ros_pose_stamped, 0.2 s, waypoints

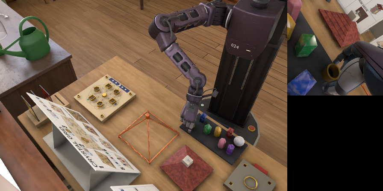R 504 -28 24, 0 0 -100, 97 26 0, 28, tips 12 11 104, 13 67 106, 5 37 63, -8 34 56, -18 33 50. Base. Camera 1073 186 881, -52 -42 -75, -59 81 -5
pose: {position: {x: 0.5044, y: -0.0284, z: 0.0241}, orientation: {x: -0.608, y: -0.794, z: -0.001, w: 0.001}}
gripper: {position: 0.0284}
thumb: {thumb_x: 0.0124, thumb_y: 0.0110, thumb_z: 0.1042}
index: {index_x: 0.0129, index_y: 0.0673, index_z: 0.1057}
middle: {middle_x: 0.0051, middle_y: 0.0367, middle_z: 0.0627}
ring: {ring_x: -0.0082, ring_y: 0.0339, ring_z: 0.0560}
little: {little_x: -0.0181, little_y: 0.0329, little_z: 0.0498}
base: {forward: 0.0000, left: 0.0000, turn_left: 0.000}

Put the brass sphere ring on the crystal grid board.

pose: {position: {x: 0.5044, y: -0.0284, z: 0.0243}, orientation: {x: -0.608, y: -0.794, z: -0.001, w: 0.001}}
gripper: {position: 0.0210}
thumb: {thumb_x: 0.0124, thumb_y: 0.0160, thumb_z: 0.1042}
index: {index_x: 0.0119, index_y: 0.0623, index_z: 0.1047}
middle: {middle_x: 0.0051, middle_y: 0.0367, middle_z: 0.0628}
ring: {ring_x: -0.0085, ring_y: 0.0342, ring_z: 0.0556}
little: {little_x: -0.0181, little_y: 0.0324, little_z: 0.0502}
